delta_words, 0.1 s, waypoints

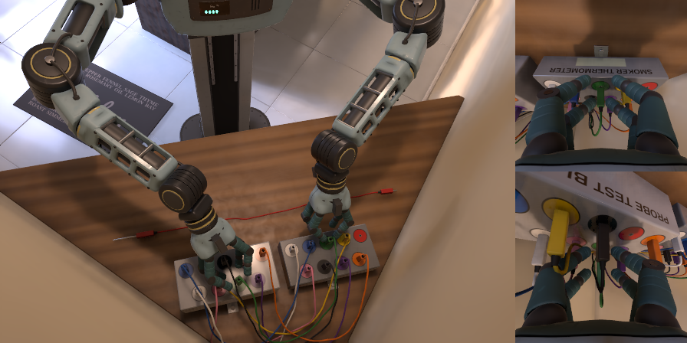R -11 792 133, 42 72 -55, 79 1 61, 25, tips 19 -21 131, 19 21 131, -19 23 131, -19 -23 131. L 200 829 237, 9 88 -46, 98 1 22, 26, tips 19 22 131, 19 -21 131, -19 -14 129, -19 14 129. Base. Camera 906, 5 91 42, 100 -5 0

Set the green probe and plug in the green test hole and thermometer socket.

R right 1 up 21 near 2 tipaway 0 close 1t500500499i500499500m500499500r500496500 L up 10 near 1 tipright 1 open 1t500501500i500500500m500495501r500505501 B501500500
